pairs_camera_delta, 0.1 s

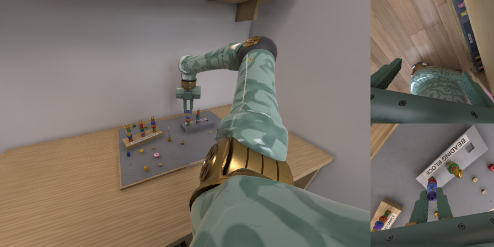R 15 -62 703, 0 85 53, 100 5 -8, 16. L -301 679 239, 0 85 53, 28 -50 82, 110. Base. Head -74 32. Camera 1285, 0 -85 -53

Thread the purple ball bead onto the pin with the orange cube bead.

R: position x=+0 y=+4 z=+4 rotation rx=+0.1 ry=+0.0 rz=+0.1 grip=-16 | L: position x=+0 y=+0 z=+0 | base forward=+0 left=+0 turn_left=+0.0 | head pan=+0.1 tilt=+0.0
